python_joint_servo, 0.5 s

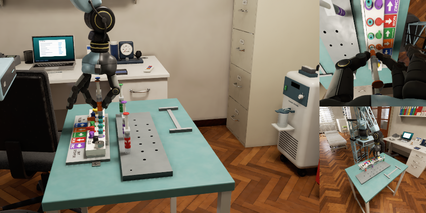R joints 59 27 45 132 -32 37 -157, 481 -160 106, -7 1 -100, -97 21 7, 11, tips 0 -18 176, 30 95 176, 0 17 178, -30 95 176. Torso joints 524. Camera 395 -1228 466, 25 91 -34, 96 -27 -1
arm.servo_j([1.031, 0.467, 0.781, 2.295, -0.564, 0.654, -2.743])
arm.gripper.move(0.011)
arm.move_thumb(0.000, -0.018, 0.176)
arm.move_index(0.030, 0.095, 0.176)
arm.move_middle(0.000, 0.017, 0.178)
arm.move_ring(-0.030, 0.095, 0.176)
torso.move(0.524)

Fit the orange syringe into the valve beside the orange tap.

arm.servo_j([1.032, 0.468, 0.778, 2.296, -0.564, 0.652, -2.738])
arm.gripper.move(0.014)
arm.move_thumb(0.000, -0.019, 0.176)
arm.move_index(0.030, 0.096, 0.175)
arm.move_middle(0.000, 0.018, 0.178)
arm.move_ring(-0.030, 0.096, 0.175)
